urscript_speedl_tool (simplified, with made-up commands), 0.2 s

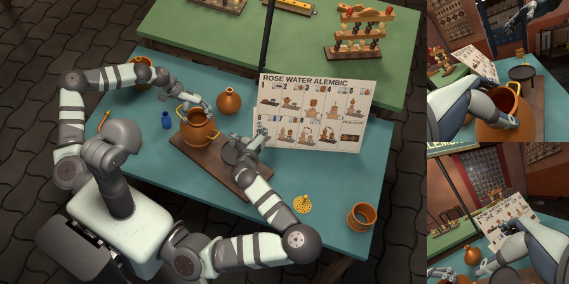R 120 1140 751, -37 38 84, 92 3 39, 81, tips 13 -10 103, 18 89 104, 3 90 105, -11 90 102. L -41 1266 880, 19 82 -54, -98 14 -13, 72, tips 14 2 105, 19 -83 105, 2 -83 106, -13 -80 103. Base. Camera 1427, 1 85 53, 100 -1 0

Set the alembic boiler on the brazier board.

right: speedl(in_tool([0.000, 0.000, 0.000, 0.00, 0.00, 0.00]), a=5)
right: rq_move(0)
right: set_thumb([0.000, 0.000, 0.000])
right: set_index([0.000, 0.000, 0.000])
right: set_middle([0.000, 0.000, 0.000])
right: set_ring([0.000, 0.000, 0.000])
left: speedl(in_tool([-0.005, 0.002, 0.006, 0.00, 0.00, 0.00]), a=5)
left: rq_move(34)
left: set_thumb([0.006, 0.187, 0.005])
left: set_index([0.003, -0.076, -0.008])
left: set_middle([-0.008, -0.075, 0.002])
left: set_ring([-0.012, -0.091, 0.000])
set_base([0.000, 0.000, 0.00])
